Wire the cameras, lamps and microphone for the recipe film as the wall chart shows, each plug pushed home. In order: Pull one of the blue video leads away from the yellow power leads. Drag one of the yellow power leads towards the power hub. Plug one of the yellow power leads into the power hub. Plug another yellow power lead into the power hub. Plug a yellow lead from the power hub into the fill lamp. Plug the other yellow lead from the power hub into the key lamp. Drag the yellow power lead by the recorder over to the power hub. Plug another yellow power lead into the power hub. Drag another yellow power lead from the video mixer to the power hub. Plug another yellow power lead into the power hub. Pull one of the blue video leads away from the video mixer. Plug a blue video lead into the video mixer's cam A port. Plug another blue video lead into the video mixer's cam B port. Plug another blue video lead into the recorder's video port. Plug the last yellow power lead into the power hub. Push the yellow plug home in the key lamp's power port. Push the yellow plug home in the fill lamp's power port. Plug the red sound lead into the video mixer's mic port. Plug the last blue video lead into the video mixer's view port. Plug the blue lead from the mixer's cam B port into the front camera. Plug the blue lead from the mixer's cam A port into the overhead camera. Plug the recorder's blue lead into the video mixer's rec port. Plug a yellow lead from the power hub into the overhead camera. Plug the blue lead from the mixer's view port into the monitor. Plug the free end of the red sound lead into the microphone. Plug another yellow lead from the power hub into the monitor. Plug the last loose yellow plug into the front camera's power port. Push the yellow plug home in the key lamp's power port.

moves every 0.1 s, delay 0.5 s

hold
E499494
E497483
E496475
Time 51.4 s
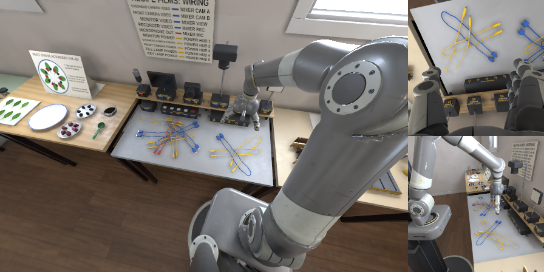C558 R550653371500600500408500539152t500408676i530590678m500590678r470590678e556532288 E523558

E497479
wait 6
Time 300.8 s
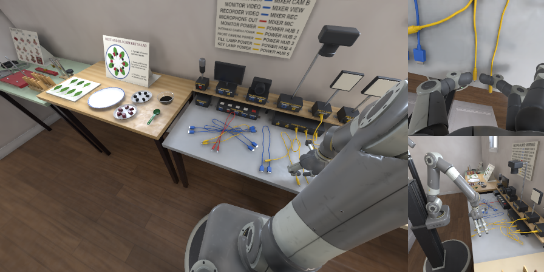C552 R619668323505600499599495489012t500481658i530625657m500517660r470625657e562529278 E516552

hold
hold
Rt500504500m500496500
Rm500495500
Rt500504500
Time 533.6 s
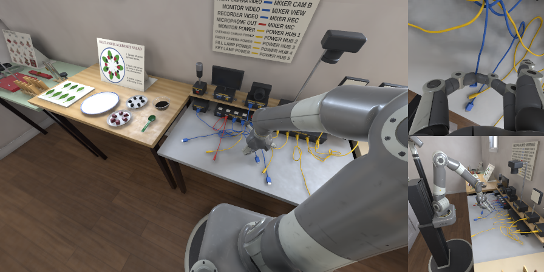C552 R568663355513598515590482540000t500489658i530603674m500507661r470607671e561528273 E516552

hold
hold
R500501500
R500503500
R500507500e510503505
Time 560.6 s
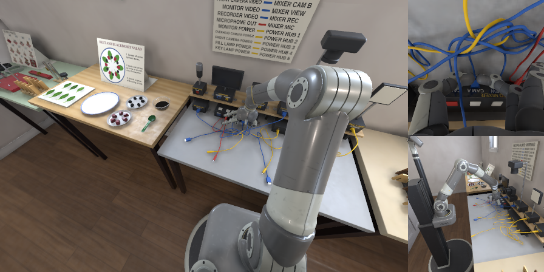C552 R562671408502598522405495532000t500486655i530618663m500508656r470621660e559546313 E516552

R501501503i500505495
R500500504t500499501i500506494
R500499505t500500501i500507492
R500499505i500509491
R500499505i500509490
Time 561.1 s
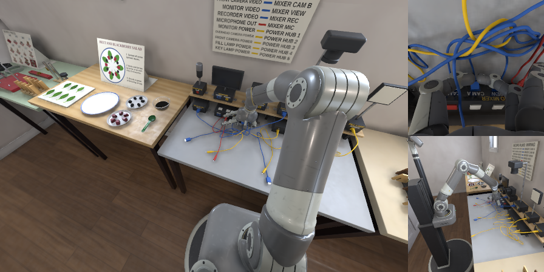C552 R562673408502598522405494532002t500486657i530620661m500511659r470624657e560547313 E516552

R500499507i500506494
R500500508i500502498
R500500509
R501500511i500501499
R502500511t500501501
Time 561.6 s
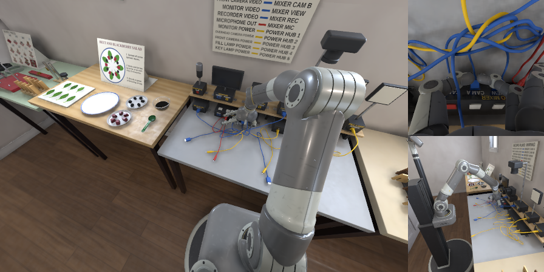C552 R563673410502598521405495532004t500485658i530624657m500512660r470624657e560548315 E516552

R503500512
hold
hold
R502500510
R501500507t500500503
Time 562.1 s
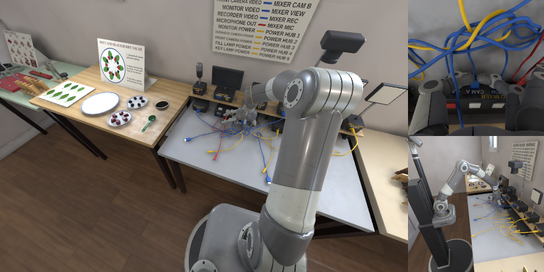C552 R562672411502598521406495533004t500485657i530624657m500512660r470624657e560548316 E516552

R500500503
R499500499
R498501497
R497501495
R499498496t500500499
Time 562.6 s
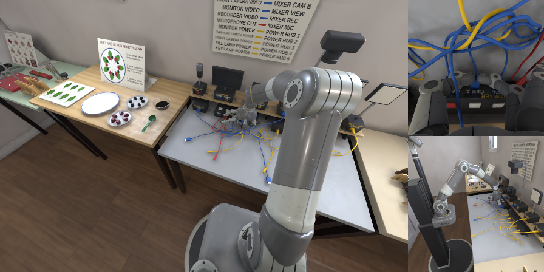C552 R563672411502598521406495533003t500486657i530624658m500512660r470624657e560548316 E516552

R500495498
R500493499
R501491499t500496499m500504500
R503491498t500494499i500502498m500505500
R505492498t500495500
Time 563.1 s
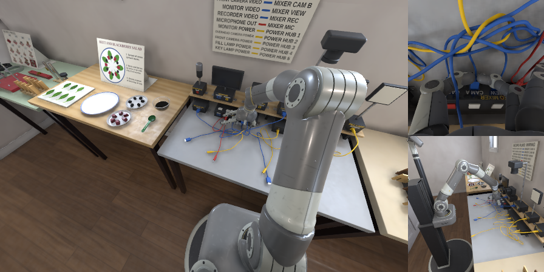C552 R562672409502598522405495532003t500486659i530624658m500512660r470624657e559547314 E516552

R507494498
R510495498
R511496498
R509495498
R505490499
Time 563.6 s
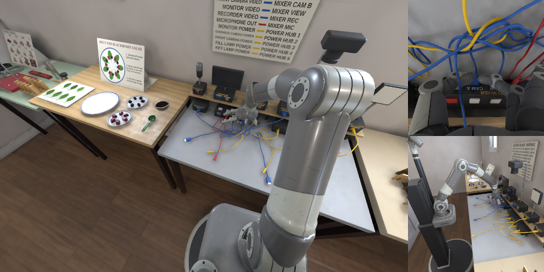C552 R562668408502598522405495532008t500483658i530624658m500515660r470624657e559545311 E516552

R502485500
R500480501
R500477501
R501475501
R500476500
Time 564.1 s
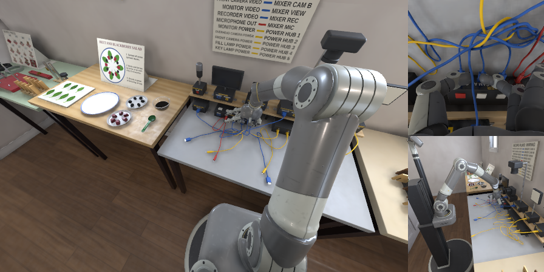C552 R567666407502598522405494532013t500481658i530624658m500517660r470624657e561544309 E516552

R499480499
R499484498
R500490497
R500495498
hold
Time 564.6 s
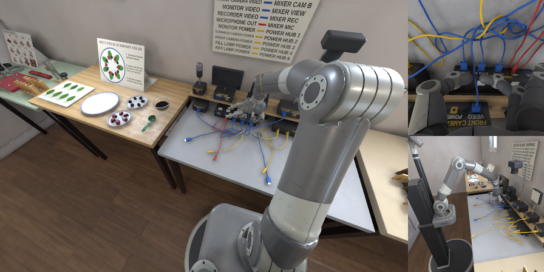C552 R568654407502598522405495532013t500481658i530624658m500517660r470624657e560541305 E516552

hold
R500500500
hold
R499499499t500501500m500499500
R498493499500498500500
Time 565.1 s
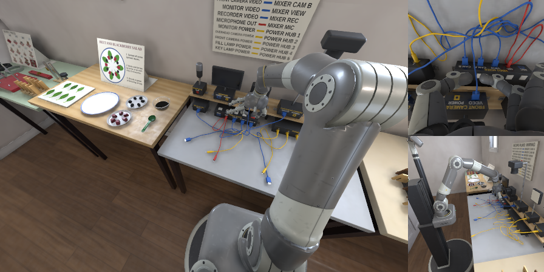C552 R567647406502598522405495532013t500481658i530624658m500517660r470624657e560538301 E516552

R494486498500495500500
R485479496499488500500
R474477494498479501500
R460484491497469500500
R448493488496460500500e494500501
R440498487495454499500
R436500487495451498500
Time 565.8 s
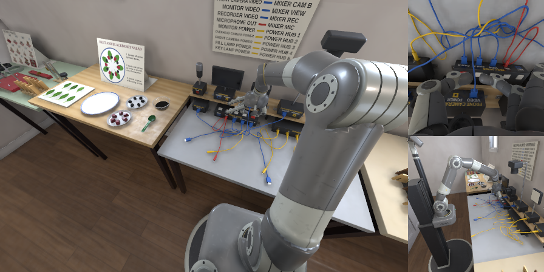C552 R566643406501598522404495528012t500481658i530624658m500516660r470624657e559538300 E516552

R436501486496451498500
R435500486496451497500
R435500485497451496500
R437502486498453496500
R450509489499462497500
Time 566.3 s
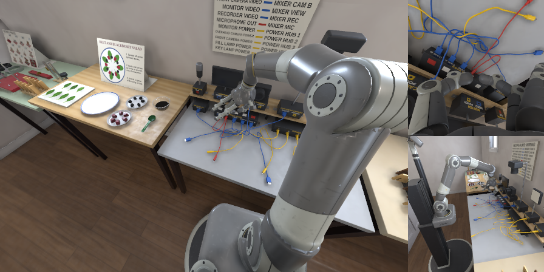C552 R538636399490599511410496456011t500481658i530624658m500516660r470624657e556537299 E516552

R465516492499473498500
R472519493499478498500e499513518
R472520493500479498500e511520525
R471530494501479499500e515528532
R472539494501479499500e512534535
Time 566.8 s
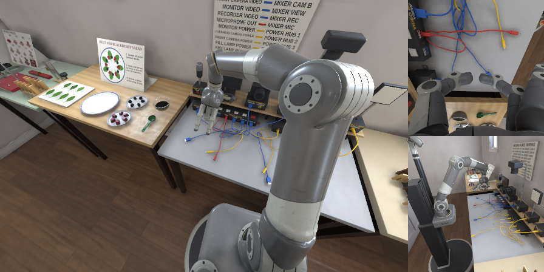C552 R506637391493600497475496403011t500481658i530624658m500516660r470624657e550541307 E516552

R480535495501486499500e505526525
R490523498501494500500
R497510499
R500503499500499500500
hold
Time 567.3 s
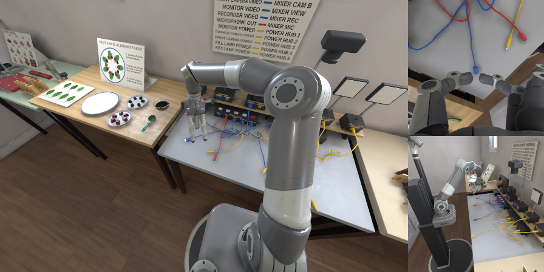C552 R488649387500600495521495402011t500482658i530624658m500516660r470624657e551551320 E516552

hold
R501502500
R501506500
R501513499
R501519499
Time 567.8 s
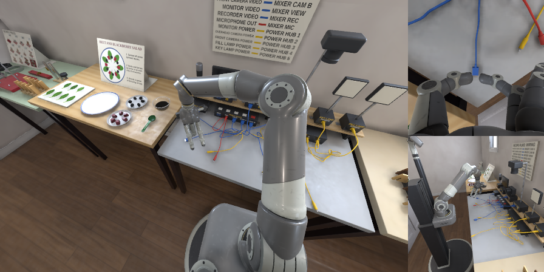C552 R483660386502600496535495407011t500482658i530624658m500516660r470624657e552559327 E516552

R501522499
R501523500
R501523500
R500520500
R500514499
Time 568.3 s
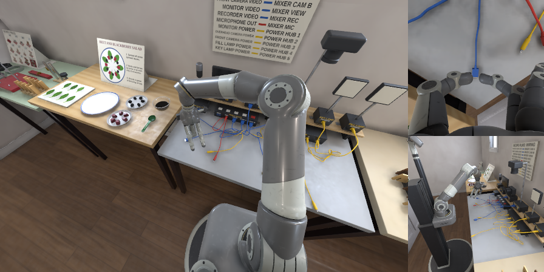C552 R483663386502600496536495407011t500482658i530624658m500516660r470624657e552560328 E516552

R500507499
R500503500
hold
hold
R501500500t500503500i500501499m500496500
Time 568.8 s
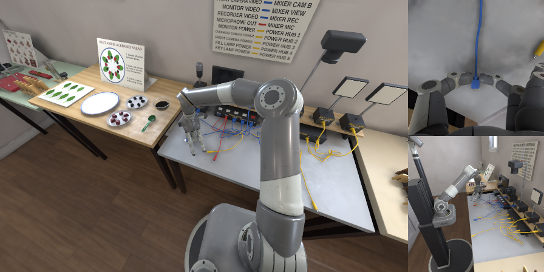C552 R483676386502600495535495407011t500482658i530624658m500516660r470624657e551566332 E516552

Rt500504500m500495500
Rt500504500
Rt500504500m500495500
Rt500504500m500495500
Rm500495500
Rt500502498m500495497r500500501
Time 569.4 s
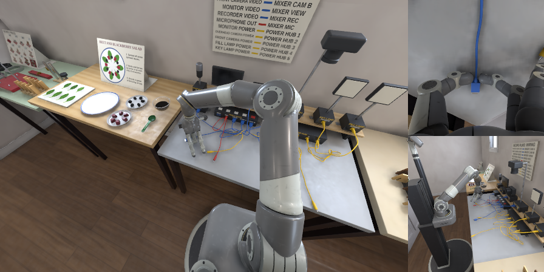C552 R483677386502600496535496407007t500484658i530623659m500514660r470624657e552566332 E516552

Rt500503498i500500499m500494497r500498502
R500500500i500499500r500496504
R500496500i500499500r500494505
R500491500
R500486500
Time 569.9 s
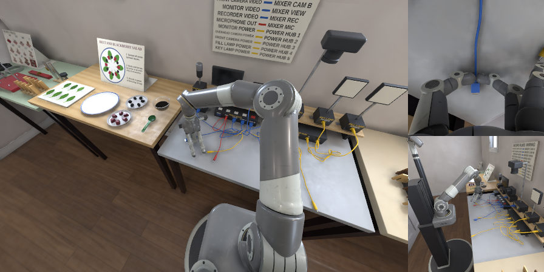C552 R483677386502600496535495407000t500487658i530623659m500510661r470624657e552566332 E516552

R500483500i500504496r500498502
R500485500r500498502
R500489500i500504497r500497502
R500494500r500499501
Ri500504497r500499500
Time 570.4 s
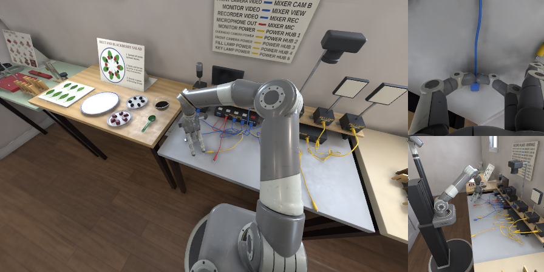C552 R483675386502600496535495407000t500487658i530616664m500509660r470619661e552565332 E516552

Rr500498501
Rr500499500
R500499500r500499501
R500494500
R500488500
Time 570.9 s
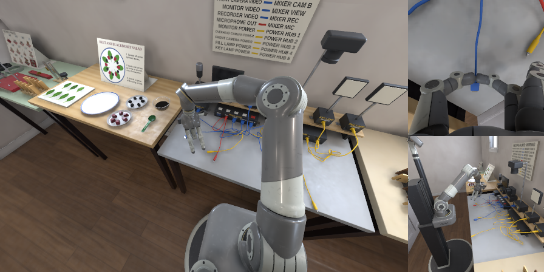C552 R483669386502600496535496407000t500487658i530618663m500509660r470617663e552562330 E516552

R501482500500501500500
R502480501500503500500
R505485504500508501500
R508493507500514501500e507500499
R513498511500522501500
R516500514500528502500
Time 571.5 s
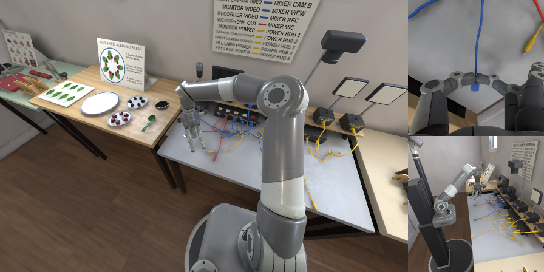C552 R483665386502600496535495407000t500487658i530619662m500509660r470615665e552561329 E516552

R520500517500533502500r500501499
R523500519501538502500i500501499
R523500519501540502500r500502499
R523499519501540502500r500502499
R523500520502540501500r500501499
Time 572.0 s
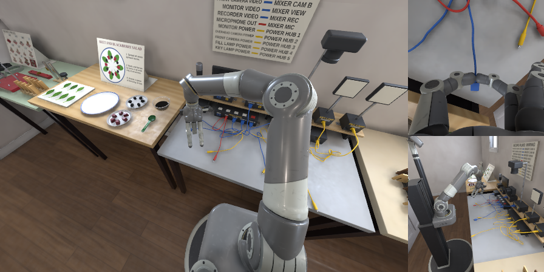C552 R488660390499600496508496400000t500487658i530619662m500509660r470615665e554558326 E516552

R523500520502540501500r500503497
R522499519502540501500
R523499520502541500500i500503497
R522500520502540500500
R521501519502539499500
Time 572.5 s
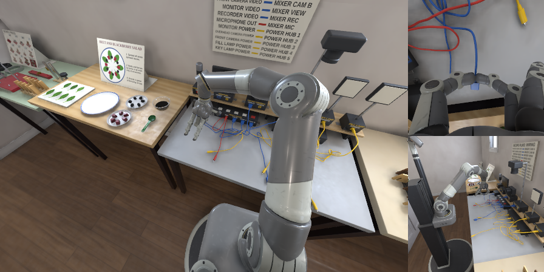C552 R500660400494600500438496422000t500487658i530618663m500509660r470618663e558557325 E516552

R520500517502535499500e495501502
R516500514502530499500e497502503
R513502511501523499500
R509506508501516499500
R505516505501510500500
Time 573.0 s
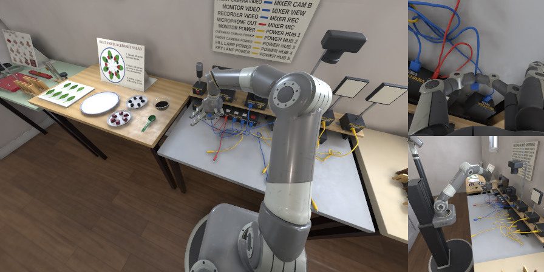C552 R513660412496600508401497489000t500487658i530616664m500509660r470615665e557556323 E516552

R503525502501505500500
R501525500
R499518500
R500509500t500504498m500494497
Ri500504496m500494496r500505496
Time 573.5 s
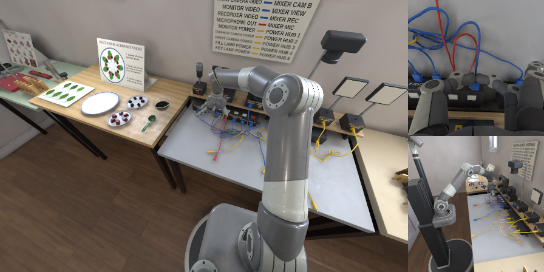C552 R520662418502599511406498535000t500487658i530615665m500509660r470615665e554558326 E516552

Ri500503497m500493496r500504497
Rt500505497i500502498m500492495r500502498
Ri500502498m500491495r500500499
R500500501500500499500t500506497i500502498r500498501
R500500502i500502498m500490494r500494504
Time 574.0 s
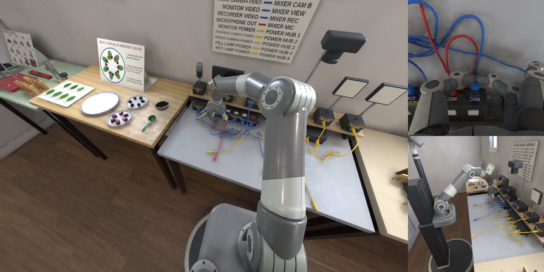C552 R520672419503599511407498538000t500487658i530615665m500509660r470615665e554561329 E516552

R501500503501500498500t500507497i500503498m500489494r500492505
R502499504501500497500t500507496i500503498m500488493r500492505
R502499504501500498500t500508496i500503498r500492505
R502500504501500499500i500501499m500487492r500493504
R502501504t500509495i500499500m500486492r500494504
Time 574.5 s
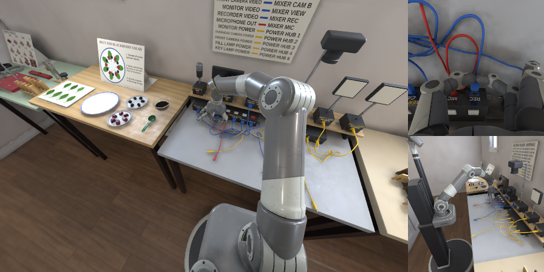C552 R520672419503599511407499537000t500487658i530610668m500508660r470615664e554561329 E516552

R501502504i500499501m500486491r500495503
R501503504i500496503m500485490r500496502
R502502504t500510494i500493504m500484490r500496502
R502501503i500497502m500483490r500496502
R502501503t500511493i500500499m500483489r500498501
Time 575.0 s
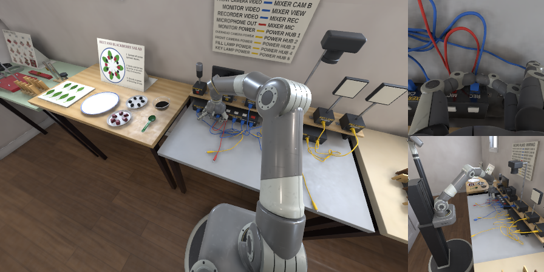C552 R521672421506599513407501538000t500488658i530612668m500508660r470604672e552562330 E516552

R502500504i500499500m500482488r500501500
R502500505500499499500t500512493i500499500m500481488r500503498
R503499505t500512492i500497502m500481487r500504498
R504499506501499500500t500513492m500480487r500504497
R504499506501499500500i500498501m500479486r500504498
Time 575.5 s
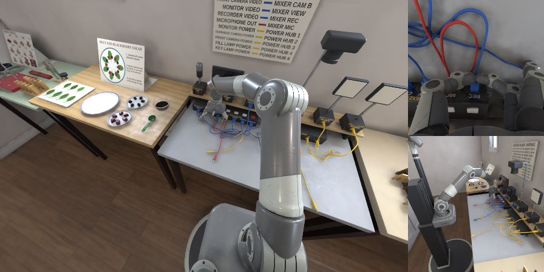C552 R522673423506599513407501537000t500488658i530607671m500508660r470598675e552564331 E516552

R505499507501499500500i500499500r500503498
R505499508t500514491m500478485
R506499508
R506498509m500477484
R506499508t500515490i500499501m500476483r500499501
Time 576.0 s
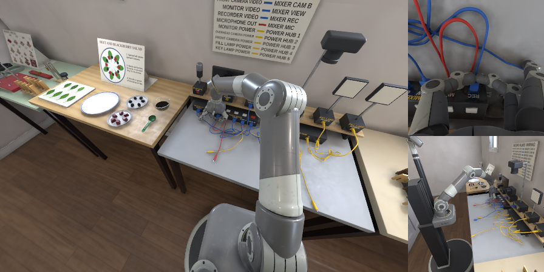C552 R522673424506599513407502536000t500488658i530605671m500508660r470602673e552565332 E516552

R505499508
R506499509t500516489i500498501m500475482r500498501
R506499510
R506499511t500517489i500497501m500474481r500498501
Rt500517488i500497502m500473480
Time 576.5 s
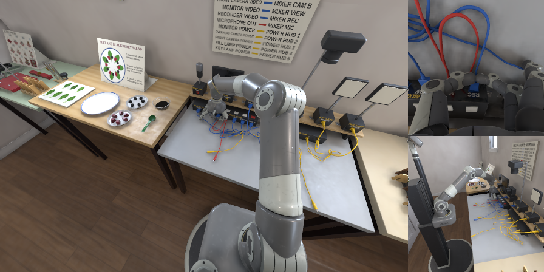C552 R522673425506599513407501536000t500488658i530605671m500508660r470604671e552565332 E516552

R506499511
Rt500518488i500497502m500472479r500498501
hold
Rt500519487i500496502m500471478r500497501
Rm500470477r500497501
R507498511
Rt500520486i500495502m500469476r500498501
R508497511
Rt500521485i500495502m500468474r500498502
hold
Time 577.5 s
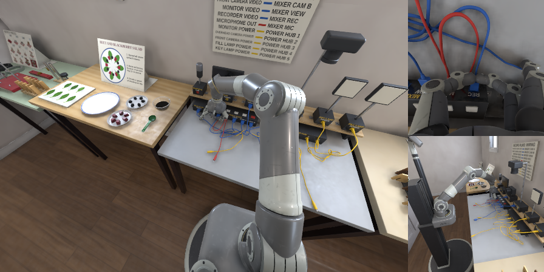C552 R522673426506599512407501536000t500488658i530602673m500508660r470599674e552566333 E516552

Rt500522484i500496502m500467473r500497501
hold
hold
R506497510
R505498508
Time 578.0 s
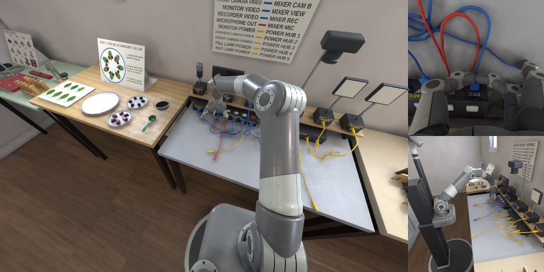C552 R523673425506599512406501535000t500488658i530599674m500508661r470597675e553566333 E516552

R503498504
R502498500
R500499498
R500499497
hold
R499499498
hold
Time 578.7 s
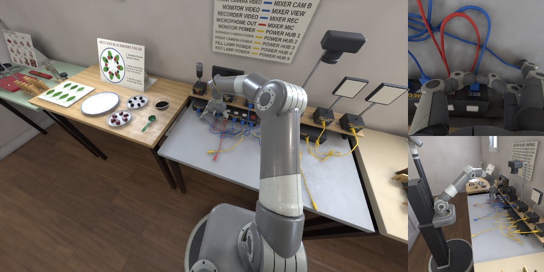C552 R523673425506599513406501535000t500488658i530598674m500508661r470595676e552565332 E516552

hold
R500500501
R501500503
R502499505
R503499505
R502499503
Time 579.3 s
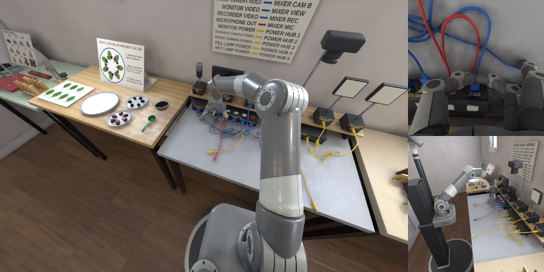C552 R522673424506599513407501536000t500489658i530598675m500508661r470594676e552564331 E516552

R501499501
R501499500t500515489i500504498m500475481r500508497
Rt500503496i500510495m500493493r500519490
Rt500494500i500518490m500507499r500524486
Rt500492500i500518489m500509499r500521485
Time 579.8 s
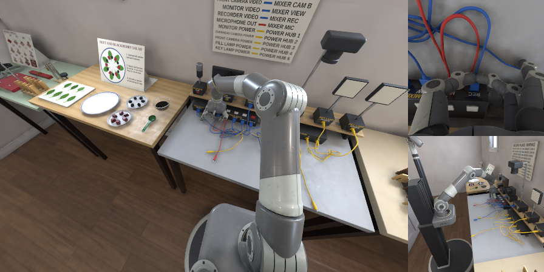C552 R523673425506599513407501536000t500489658i530597675m500508661r470594676e552565332 E516552

R500499501t500492500i500520484m500510500r500514489
Rt500495500i500518485m500505501
Rt500499500i500517484r500504497
R500499499i500512488m500499500
R500495498i500499501
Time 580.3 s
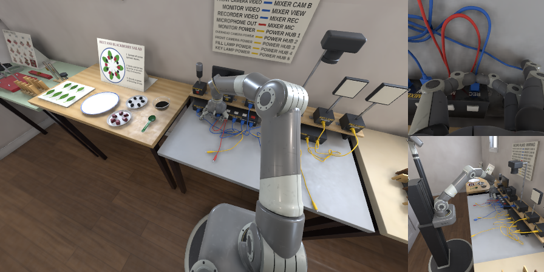C552 R523673424506599513406501535000t500488658i530606671m500509660r470610668e552564331 E516552

R498490496i500494506
R495485489i500494506
R493483482
R492487478
R492495479
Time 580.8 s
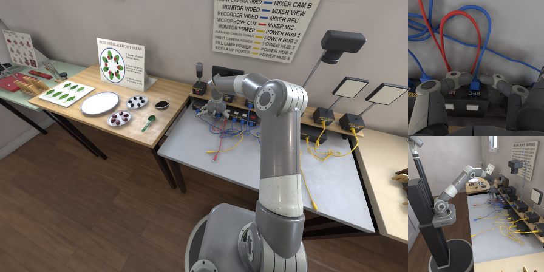C552 R523673424507599513406501535013t500481658i530632650m500517660r470625657e552564331 E516552

R494499485
R496499490
hold
hold
R500501500
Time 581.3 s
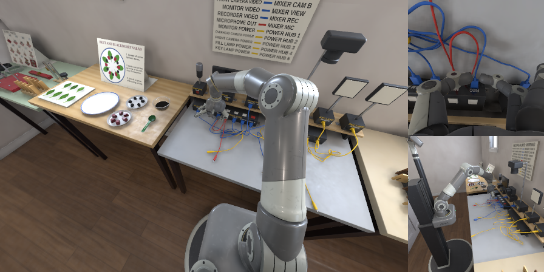C552 R520665417506599514406501535012t500481658i530625657m500517660r470625657e552557325 E516552

hold
R500499499
R500492500
R500483500
R500469500
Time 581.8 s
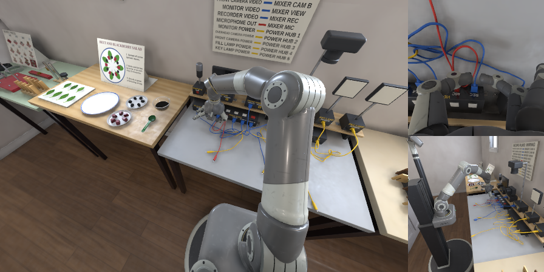C552 R518665413507599514406501535012t500481658i530625657m500517660r470625657e551554322 E516552

R501458499
R503455497499503500500
R505459495498507501500
R508473492498512501500
R512488487498518502500
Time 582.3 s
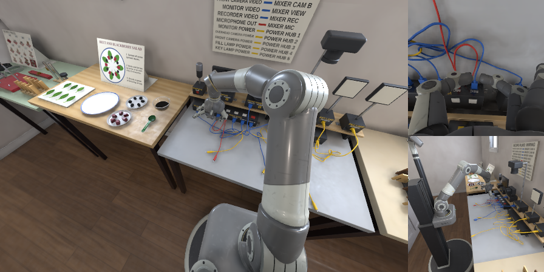C552 R518660412507599513406501535012t500481658i530625657m500517660r470625657e551553321 E516552

R515497481497525503500
R520500477497530503500e506490486
R524500472497536503500e507488481
R526500468497542504500
R528500465498545505500
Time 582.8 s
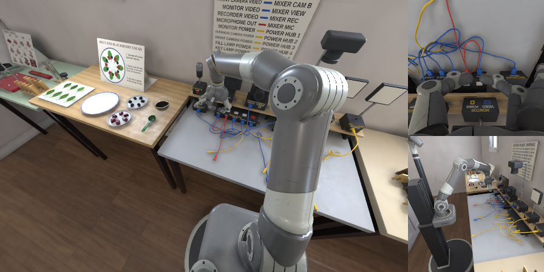C552 R521640409507599511412500548012t500481658i530625657m500517660r470625657e551546314 E516552

R530500464498546505500
R530500463498547504500
R529500463499547502500
R528500464499546500500
R529500463499547500500
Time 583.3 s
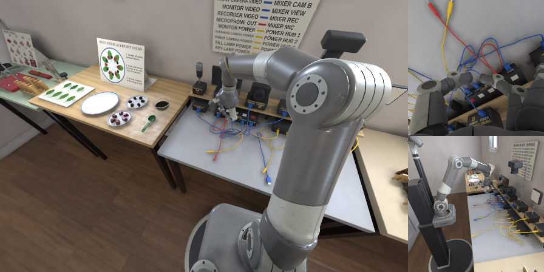C552 R533640394504600503463499593012t500481658i530625657m500517660r470625657e553539303 E516552

R530500464499547499500
R529499464497547498500
R528500464495547497500
R529501465492546496500
R529501466489545497500
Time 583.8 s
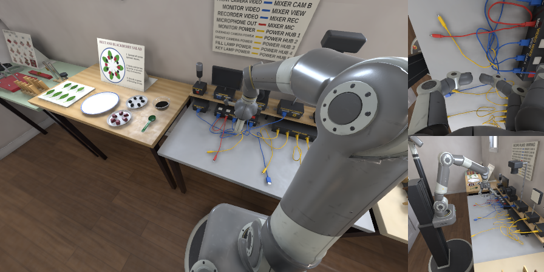C552 R551640371500600501559499580012t500481658i530625657m500517660r470625657e552529281 E516552

R529500467487544498500
R527501470485541499500
R524503474484536501500
R521513479484530503500
R517525483485523504500
